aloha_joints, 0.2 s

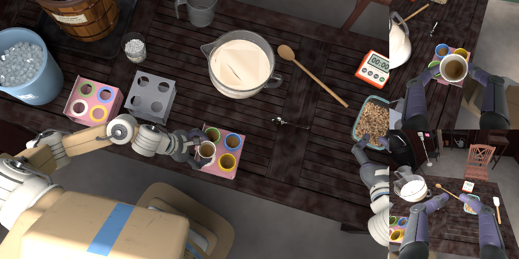R joints 30 40 0 108 -69 -35 164, 550 -320 471, 81 30 -50, 35 -94 0, 20, tips 0 -19 146, 0 18 147. L joints 14 21 -41 104 -43 -45 129, 360 35 225, 38 -55 -74, -83 -56 0, 45, tips 0 30 146, 0 -31 146. Torso joints 705. Base. Camera 155 -59 1389, 20 13 -97, 52 -85 -1
[0.243, 0.363, -0.723, 1.818, -0.748, -0.791, 2.255, 0.36, 0.000, 0.030, 0.146, 0.000, -0.031, 0.146, 0.526, 0.690, -0.001, 1.879, -1.200, -0.610, 2.855, 0.16, 0.000, -0.019, 0.146, 0.000, 0.018, 0.147, 0.705, 0.000, 0.000, 0.000]

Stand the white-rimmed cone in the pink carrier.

[0.204, 0.346, -0.768, 1.665, -0.570, -0.687, 2.066, 0.24, 0.000, 0.025, 0.145, 0.000, -0.023, 0.145, 0.526, 0.690, -0.001, 1.879, -1.199, -0.610, 2.854, 0.16, 0.000, -0.019, 0.146, 0.000, 0.018, 0.147, 0.705, 0.000, 0.000, 0.000]
